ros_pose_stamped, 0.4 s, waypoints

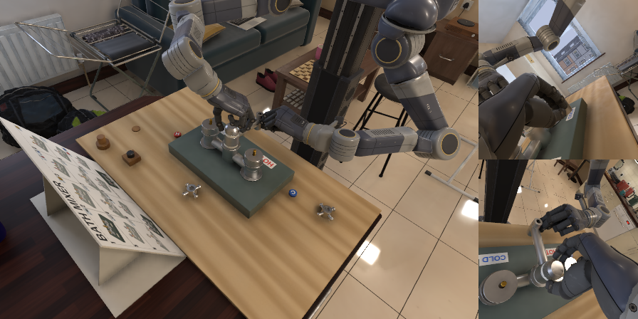R 470 0 176, -1 1 -100, -76 64 2, 41, tips 15 19 125, 24 74 125, 6 74 125, -10 40 66, -21 39 60. L 345 28 125, 13 -70 -70, -12 69 -71, 0, tips 15 -42 124, 24 -52 125, 6 -50 125, -10 -41 61, -22 -40 55. Base. Camera 938 414 713, -53 -43 -73, -68 72 7
right_pose: {position: {x: 0.4700, y: -0.0001, z: 0.1758}, orientation: {x: 0.422, y: -0.907, z: -0.010, w: 0.003}}
right_gripper: {position: 0.0407}
right_thumb: {thumb_x: 0.0148, thumb_y: 0.0187, thumb_z: 0.1246}
right_index: {index_x: 0.0240, index_y: 0.0744, index_z: 0.1254}
right_middle: {middle_x: 0.0059, middle_y: 0.0744, middle_z: 0.1254}
right_ring: {ring_x: -0.0097, ring_y: 0.0398, ring_z: 0.0659}
right_little: {little_x: -0.0214, little_y: 0.0388, little_z: 0.0597}
left_pose: {position: {x: 0.3448, y: 0.0275, z: 0.1251}, orientation: {x: -0.079, y: 0.920, z: -0.383, w: 0.037}}
left_gripper: {position: 0.0000}
left_thumb: {thumb_x: 0.0155, thumb_y: -0.0419, thumb_z: 0.1242}
left_index: {index_x: 0.0236, index_y: -0.0518, index_z: 0.1249}
left_middle: {middle_x: 0.0064, middle_y: -0.0501, middle_z: 0.1251}
left_ring: {ring_x: -0.0098, ring_y: -0.0412, ring_z: 0.0607}
left_little: {little_x: -0.0215, little_y: -0.0403, little_z: 0.0551}
base: {forward: 0.0000, left: 0.0000, turn_left: 0.000}

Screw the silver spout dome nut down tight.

right_pose: {position: {x: 0.4702, y: -0.0007, z: 0.1752}, orientation: {x: 0.422, y: -0.907, z: -0.010, w: 0.003}}
right_gripper: {position: 0.0329}
right_thumb: {thumb_x: 0.0148, thumb_y: 0.0247, thumb_z: 0.1246}
right_index: {index_x: 0.0240, index_y: 0.0694, index_z: 0.1254}
right_middle: {middle_x: 0.0059, middle_y: 0.0694, middle_z: 0.1254}
right_ring: {ring_x: -0.0098, ring_y: 0.0406, ring_z: 0.0649}
right_little: {little_x: -0.0213, little_y: 0.0388, little_z: 0.0598}
left_pose: {position: {x: 0.3450, y: 0.0273, z: 0.1251}, orientation: {x: -0.079, y: 0.920, z: -0.383, w: 0.037}}
left_gripper: {position: 0.0005}
left_thumb: {thumb_x: 0.0154, thumb_y: -0.0463, thumb_z: 0.1230}
left_index: {index_x: 0.0224, index_y: -0.0498, index_z: 0.1245}
left_middle: {middle_x: 0.0061, middle_y: -0.0479, middle_z: 0.1240}
left_ring: {ring_x: -0.0099, ring_y: -0.0407, ring_z: 0.0612}
left_little: {little_x: -0.0213, little_y: -0.0403, little_z: 0.0551}
base: {forward: 0.0001, left: -0.0001, turn_left: 0.000}
